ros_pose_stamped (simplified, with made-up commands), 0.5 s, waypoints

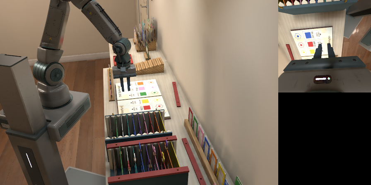R 208 -324 193, 0 0 -100, -46 89 0, 18. Base. Camera -811 -805 847, 79 32 -52, 34 -94 -5
pose: {position: {x: 0.2076, y: -0.3243, z: 0.1929}, orientation: {x: 0.236, y: -0.972, z: 0.001, w: 0.003}}
gripper: {position: 0.0181}
base: {forward: 0.0000, left: 0.0000, turn_left: 0.000}

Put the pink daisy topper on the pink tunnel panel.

pose: {position: {x: 0.2640, y: -0.2174, z: 0.1777}, orientation: {x: 0.236, y: -0.972, z: 0.000, w: 0.002}}
base: {forward: 0.0002, left: 0.0000, turn_left: 0.000}
